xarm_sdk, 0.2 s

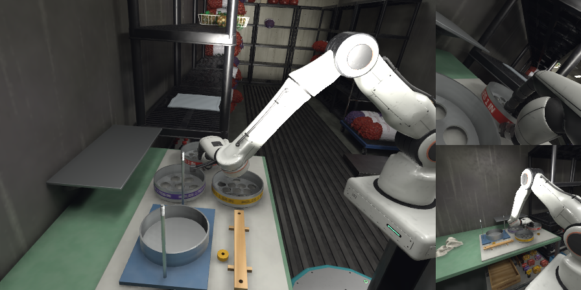R 627 -373 46, 3 -52 -86, 5 -85 52, 2, tips 22 57 176, 30 82 178, 6 77 179, -18 87 172, -39 92 155. Base. Camera 817 531 571, -23 -87 -43, -97 23 6
arm.set_servo_cartesian([626.9, -372.8, 46.0, 148.9, 0.3, 3.4])
arm.set_gripper_position(11)
arm.move_thumb(21.7, 56.6, 175.8)
arm.move_index(29.6, 81.8, 177.6)
arm.move_middle(5.7, 77.5, 178.6)
arm.move_ring(-17.7, 86.9, 172.5)
arm.move_little(-39.2, 92.3, 155.4)
base.move(0.0, 0.0, 0.0)

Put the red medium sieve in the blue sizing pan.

arm.set_servo_cartesian([627.5, -372.3, 55.8, 148.9, 0.2, 3.4])
arm.set_gripper_position(0)
arm.move_thumb(23.5, 77.9, 167.2)
arm.move_index(28.9, 69.8, 174.0)
arm.move_middle(6.3, 69.2, 174.8)
arm.move_ring(-17.7, 84.3, 171.5)
arm.move_little(-39.2, 89.5, 154.4)
base.move(-0.2, -0.1, 0.0)
